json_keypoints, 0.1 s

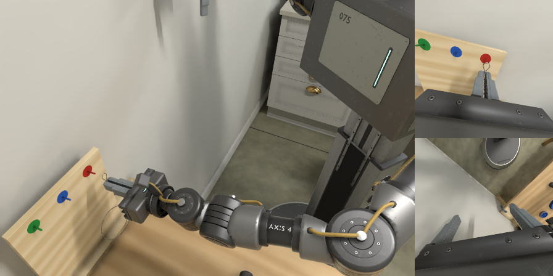R 390 -355 501, 0 0 -100, 0 100 0, 110. L 747 -43 264, 60 -78 -18, -79 -61 0, 4. Camera 748 457 869, -31 -63 -71, -90 44 0
{"right": {"points": [389.3, -354.8, 621.4, 389.5, -419.7, 501.3, 389.6, -289.7, 501.4]}, "left": {"points": [674.8, 50.6, 284.9, 737.5, -50.3, 263.6, 756.6, -35.5, 263.5]}}

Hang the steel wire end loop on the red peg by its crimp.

{"right": {"points": [389.6, -355.7, 621.0, 389.7, -420.5, 501.0, 389.9, -290.5, 501.1]}, "left": {"points": [684.4, 38.2, 280.5, 748.8, -61.4, 260.0, 764.8, -49.0, 260.0]}}
